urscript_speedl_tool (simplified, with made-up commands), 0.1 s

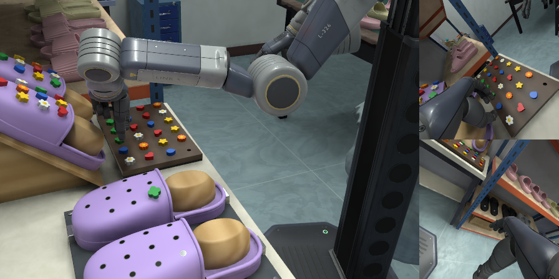R 201 511 1246, 0 100 0, -100 0 -9, 96, tips 15 -12 123, 21 106 124, 4 106 125, -13 107 122, -28 104 102. L -178 440 779, 0 100 4, 18 4 -98, 21, tips 15 -29 125, 24 -65 126, 6 -65 126, -10 -40 66, -22 -39 59. Base. Camera 523, 0 51 86, 100 -1 0

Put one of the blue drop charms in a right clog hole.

right: speedl(in_tool([0.000, 0.000, 0.000, 0.00, 0.00, 0.00]), a=5)
right: rq_move(0)
right: set_thumb([0.000, 0.000, 0.000])
right: set_index([0.000, 0.000, 0.000])
right: set_middle([0.000, 0.000, 0.000])
right: set_ring([0.000, 0.000, 0.000])
right: set_little([0.000, 0.000, 0.000])
left: speedl(in_tool([-0.005, -0.034, 0.074, -0.05, -0.04, 0.71]), a=5)
left: rq_move(198)
left: set_thumb([0.000, 0.000, 0.000])
left: set_index([0.000, 0.000, 0.000])
left: set_middle([0.000, 0.000, 0.000])
left: set_ring([0.000, 0.000, 0.000])
left: set_little([0.000, 0.000, 0.000])
set_base([0.000, 0.000, 0.00])
